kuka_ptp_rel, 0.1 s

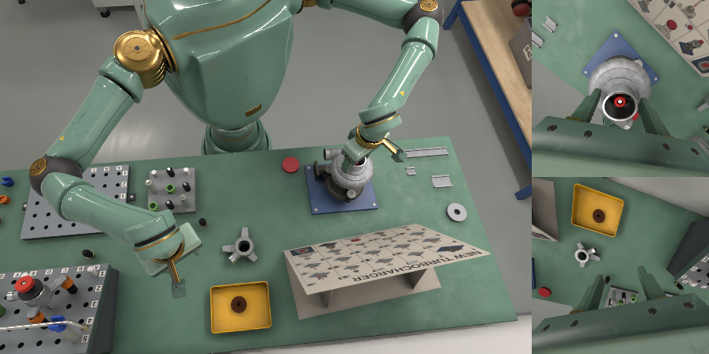R joints 78 66 -58 99 136 -136 81, 460 -403 256, 0 0 -100, 0 -100 0, 58. L joints 101 29 -100 97 123 -99 99, 481 113 186, 0 0 -100, 1 -100 0, 66. Torso joints 354. Base. Camera 683 -345 1014, -33 25 -91, 58 81 1

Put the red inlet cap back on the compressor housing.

R: PTP_REL {A1 0.00, A2 0.04, A3 0.01, A4 0.06, A5 0.02, A6 0.01, A7 0.01}
L: PTP_REL {A1 1.00, A2 0.16, A3 0.11, A4 0.17, A5 1.19, A6 -0.65, A7 0.19}
